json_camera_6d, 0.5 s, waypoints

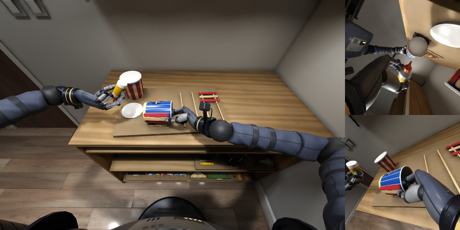R -19 16 546, -92 24 32, 7 -68 73, 0, tips 15 39 125, 24 54 125, 7 53 125, -10 43 56, -22 42 51. L -216 -96 508, 77 -57 29, -63 -76 15, 29, tips 15 -23 125, 24 -67 125, 6 -69 126, -10 -43 55, -22 -42 50. Base. Head 1 50. Camera 520, 0 -64 -77
{"right": {"position": [-0.019, 0.016, 0.546], "rotation": [-0.388, -0.690, -0.611, 0.072, -0.684, 0.726], "gripper": 0.000, "thumb": [0.015, 0.039, 0.125], "index": [0.024, 0.054, 0.125], "middle": [0.007, 0.053, 0.125], "ring": [-0.010, 0.043, 0.056], "little": [-0.022, 0.042, 0.051]}, "left": {"position": [-0.216, -0.096, 0.508], "rotation": [-0.134, 0.296, 0.946, -0.627, -0.764, 0.151], "gripper": 0.029, "thumb": [0.015, -0.023, 0.125], "index": [0.024, -0.067, 0.125], "middle": [0.006, -0.069, 0.126], "ring": [-0.010, -0.043, 0.055], "little": [-0.022, -0.042, 0.050]}, "base": [0.000, 0.000, 0.000], "head": [0.022, 0.873]}

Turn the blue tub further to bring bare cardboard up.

{"right": {"position": [-0.018, 0.021, 0.555], "rotation": [-0.393, -0.638, -0.662, -0.018, -0.714, 0.700], "gripper": 0.000, "thumb": [0.015, 0.041, 0.124], "index": [0.024, 0.054, 0.125], "middle": [0.007, 0.053, 0.125], "ring": [-0.010, 0.043, 0.056], "little": [-0.021, 0.041, 0.052]}, "left": {"position": [-0.215, -0.096, 0.508], "rotation": [-0.134, 0.296, 0.946, -0.627, -0.764, 0.151], "gripper": 0.014, "thumb": [0.016, -0.033, 0.123], "index": [0.023, -0.062, 0.124], "middle": [0.006, -0.064, 0.125], "ring": [-0.010, -0.043, 0.055], "little": [-0.022, -0.042, 0.050]}, "base": [0.000, 0.000, 0.000], "head": [0.020, 0.872]}
